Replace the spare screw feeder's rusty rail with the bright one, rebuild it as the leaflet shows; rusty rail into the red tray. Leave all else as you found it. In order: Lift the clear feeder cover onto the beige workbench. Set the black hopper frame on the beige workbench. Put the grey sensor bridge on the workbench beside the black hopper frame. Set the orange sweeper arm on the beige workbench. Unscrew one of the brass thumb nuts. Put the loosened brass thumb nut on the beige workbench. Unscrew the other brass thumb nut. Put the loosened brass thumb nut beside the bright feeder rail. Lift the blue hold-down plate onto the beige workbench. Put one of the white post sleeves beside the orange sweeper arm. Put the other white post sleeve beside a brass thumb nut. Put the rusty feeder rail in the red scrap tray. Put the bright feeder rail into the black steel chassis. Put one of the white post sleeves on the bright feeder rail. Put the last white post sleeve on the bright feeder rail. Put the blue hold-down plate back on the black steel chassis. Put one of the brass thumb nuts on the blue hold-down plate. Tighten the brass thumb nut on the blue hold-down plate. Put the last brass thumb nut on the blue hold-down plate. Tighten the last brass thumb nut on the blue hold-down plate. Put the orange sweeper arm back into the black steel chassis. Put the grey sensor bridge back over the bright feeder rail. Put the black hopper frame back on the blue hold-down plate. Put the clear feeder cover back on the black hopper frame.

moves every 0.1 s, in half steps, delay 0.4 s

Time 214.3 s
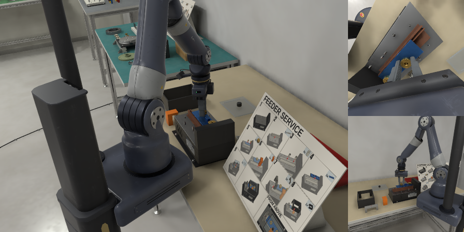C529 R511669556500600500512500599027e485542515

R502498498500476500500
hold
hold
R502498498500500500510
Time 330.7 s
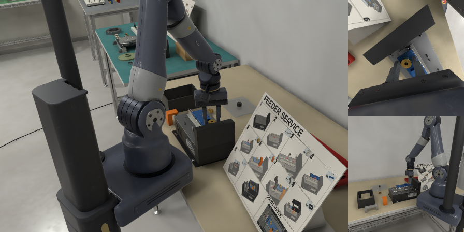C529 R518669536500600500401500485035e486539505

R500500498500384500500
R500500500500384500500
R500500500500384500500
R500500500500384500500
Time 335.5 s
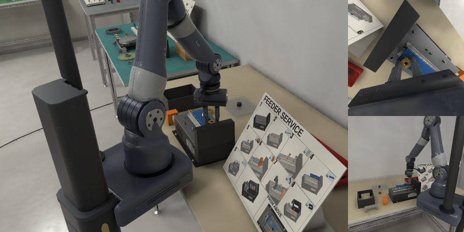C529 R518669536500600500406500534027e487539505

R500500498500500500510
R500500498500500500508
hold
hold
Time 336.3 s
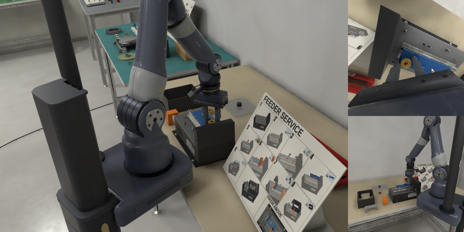C529 R518669536500600500415500553035e487539505

R500500500500384500500
R500500498502384500500
R500500498502382500500
R500498500500382500500
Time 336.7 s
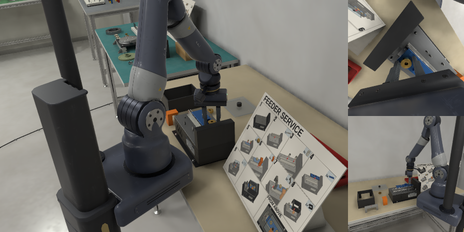C529 R518669536500600500400500507035e487539505

R500498500500384500500
R500500498500384500500
R500500498500382498500
R500500500500382498500
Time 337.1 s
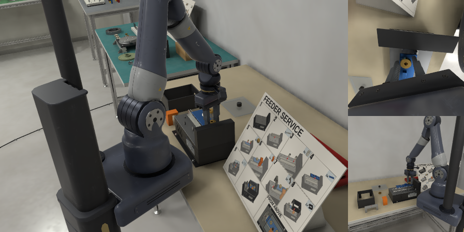C529 R518669536500600500432500427035e487539505

R500498500500382500500
R500498498500384500500
R500500498500382500500
R500500498500384500500
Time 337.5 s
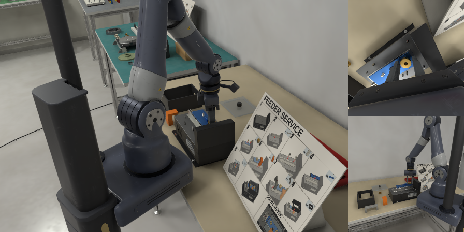C529 R518669536500600500514500401035e486539505

R502500500500384500500
R500498500500384498500
R500500498500382498500
R500500498500384500500
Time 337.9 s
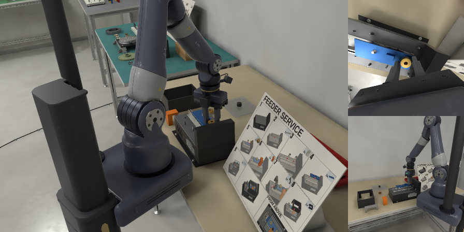C529 R518669536500600500586500449035e486539505

R500500498500384500500
R500498498500382498500
R500498498500382498500
R500500500500382500500
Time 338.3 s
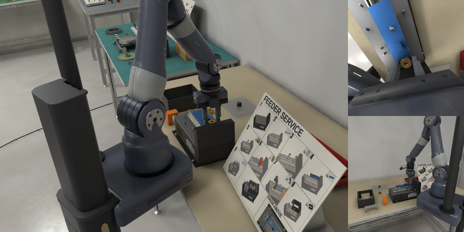C529 R518669536500600500594500535035e486539505

R500500500500392500465
R500500498500434500500
hold
hold
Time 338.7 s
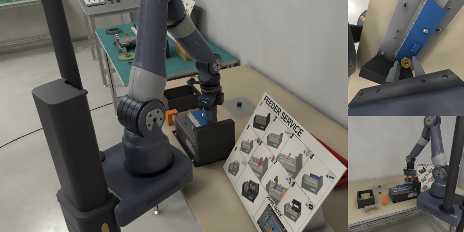C529 R518669536500600500531500595035e486539505

R500500498500508500500
R500500498500550500500
R500500498500594500500
R500500498500612500500
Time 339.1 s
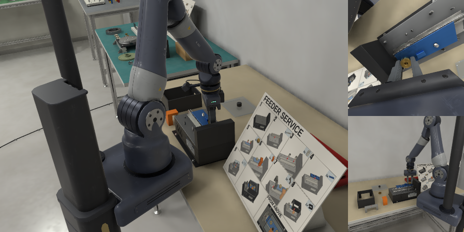C529 R518669536500600500491500600027e487539505

R500500498500618500500
R500500498500616500500
R500500498500616502500
R500500498500616502500
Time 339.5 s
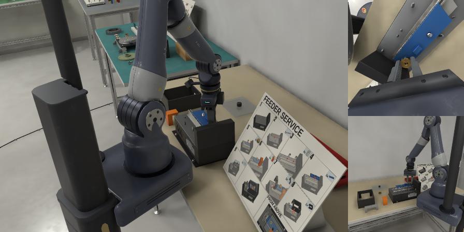C529 R518669536500600500538500592027e486539505

R500500498500616500500
R500500498500616500500
R500500498500618502500
R500500498500618502500
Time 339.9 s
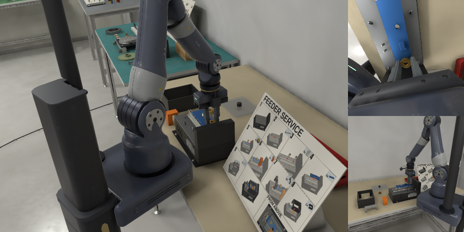C529 R518669536500600500596500528027e486539505

R500500498500616500500
R500500498500616500500
R500500498502616500500
R500500498502616500500
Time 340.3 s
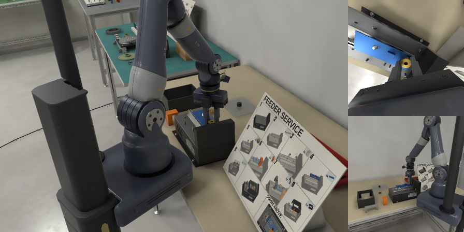C529 R518669536500600500582500443027e486539505

R500500498502618500500
R500500498502618502500
R500500498502618502500
R500500498500616500500
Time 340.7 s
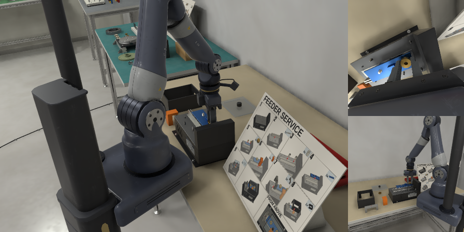C529 R518669536500600500508500400027e486539505

R500500498500618500500
R500500498500618500500
R500500498500618500500
R500500498500616500500
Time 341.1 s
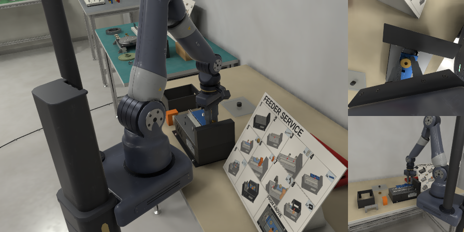C529 R518669536500600500427500432027e487539505

R500500498500606500500
R500500498500568500500
R500500498500524500500
hold
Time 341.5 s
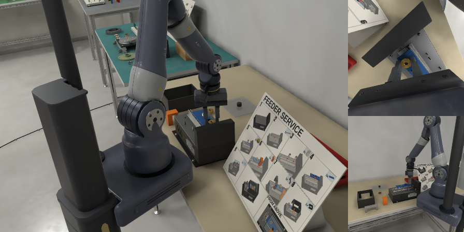C529 R518669536500600500401500514027e487539505

hold
R500500498500500500510
R500500498500500500508
hold
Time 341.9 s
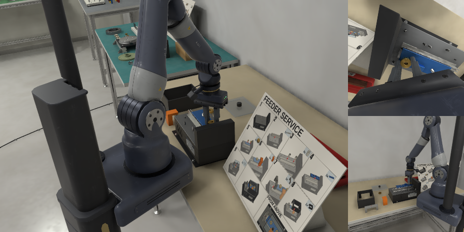C529 R518669536500600500415500553027e487539505

hold
R500498498500492500500
R500498498500450500500
R500500498500406500500
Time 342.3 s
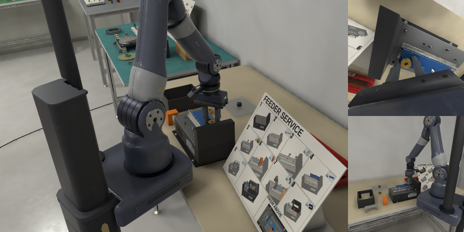C529 R518670536500600500415500553035e487539505

R500500500500388500500
R500500500500384500500
R500498500500382500500
R500498498500382500500
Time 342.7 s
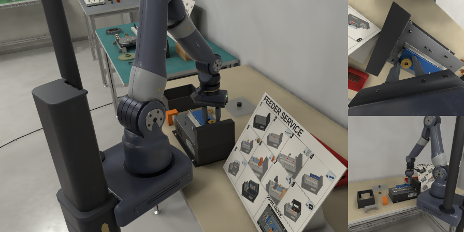C529 R518669536500600500404500529035e487539505

R500500498500382500500
R500500498500384500500
R500500500500384500500
R500500500500382500500
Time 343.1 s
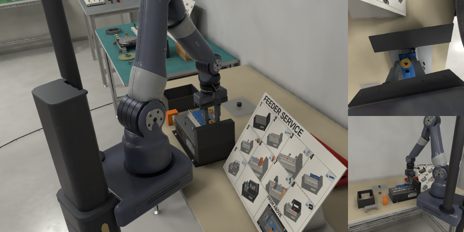C529 R518669536500600500417500444035e487539505

R500500498500382500500
R500498498500382500500
R500498498500382500500
R500500500500386500500
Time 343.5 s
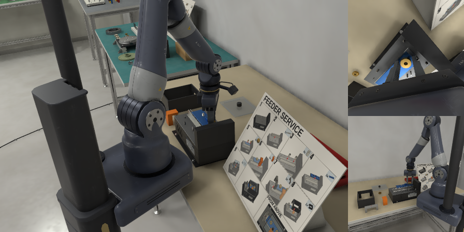C529 R518670536500600500491500400035e487539505

R500500500500384500500
R500500498500382500500
R500500498500384498500
R500500498500382498500
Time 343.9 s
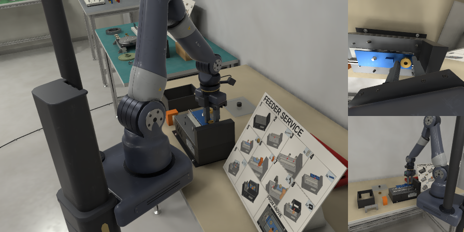C529 R518669536500600500572500431035e487539505

R500498500500382500500
R500498500500386500500
R500500498500384500500
R500500498500384500500
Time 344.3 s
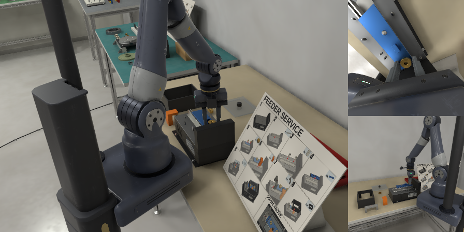C529 R518670536500600500599500514035e487539505

R500500498500384500500
R500500498500390500465
R500498498500432500500
hold
